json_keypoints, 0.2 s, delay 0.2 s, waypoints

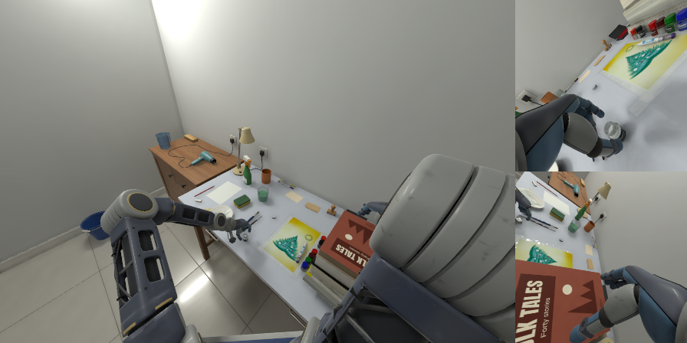R 496 -381 346, 0 0 -100, 100 0 0, 81, tips 13 -10 103, 18 89 104, 3 90 105, -11 90 102. L 699 33 46, -2 -17 -99, -66 74 -11, 29, tips 13 -11 105, 13 -68 105, 5 -37 62, -8 -34 55. Camera 151 -4 795, 83 -4 -56, -5 -100 0
{"right": {"points": [496.0, -381.0, 466.5, 445.4, -381.0, 346.6, 546.0, -381.0, 346.3], "thumb": [12.5, -10.3, 103.3], "index": [17.8, 89.0, 104.3], "middle": [3.3, 89.6, 105.3], "ring": [-10.6, 89.9, 102.2]}, "left": {"points": [701.3, 52.9, 164.4, 682.8, 51.1, 43.4, 715.4, 14.9, 48.9], "thumb": [12.8, -10.7, 104.7], "index": [13.0, -68.0, 105.0], "middle": [4.8, -36.6, 61.9], "ring": [-8.1, -33.8, 55.4]}}

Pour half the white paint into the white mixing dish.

{"right": {"points": [495.7, -381.3, 466.2, 445.2, -381.2, 346.3, 545.8, -381.2, 346.2]}, "left": {"points": [699.0, 34.3, 188.3, 679.9, 47.1, 68.0, 719.6, 18.5, 68.6], "thumb": [12.9, -10.3, 104.7], "index": [13.1, -68.9, 105.1], "middle": [4.8, -36.6, 62.0], "ring": [-8.1, -33.8, 55.5]}}
